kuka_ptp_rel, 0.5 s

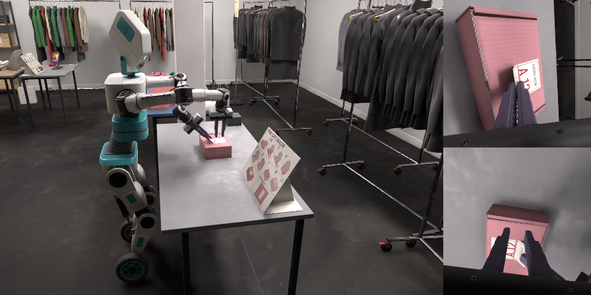R joints 103 28 -111 76 -64 70 -51, 549 -116 943, -1 24 -97, -100 -3 0, 28. L joints 92 6 -115 107 -139 82 26, 506 -6 883, 70 2 -71, 71 2 70, 3. Torso joints 364. Base. Camera 193 -1927 1628, 19 90 -38, 98 -20 1

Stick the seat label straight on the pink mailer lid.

R: PTP_REL {A1 0.01, A2 0.05, A3 -0.01, A4 0.09, A5 -0.02, A6 -0.04, A7 0.03}
L: PTP_REL {A1 0.16, A2 -0.03, A3 0.18, A4 0.14, A5 0.21, A6 0.18, A7 -0.04}
L: GRIP(24.1)
